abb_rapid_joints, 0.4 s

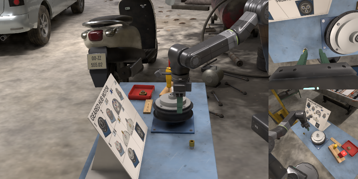R joints -12 38 66 0 76 37, 625 56 153, 0 0 -100, -42 -91 0, 40. Torso joints 412. Base. Camera 1152 1338 806, -24 -89 -38, -96 27 -4
MoveAbsJ [-12.3,37.9,66.0,-0.2,76.0,37.3], vmax, fine, tool0;
g_MoveTo 39.9;
Set_torso [411.7];
Set_base [0.0,0.0,0.0];

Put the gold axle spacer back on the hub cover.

MoveAbsJ [-19.4,40.4,71.7,-0.3,67.5,43.0], vmax, fine, tool0;
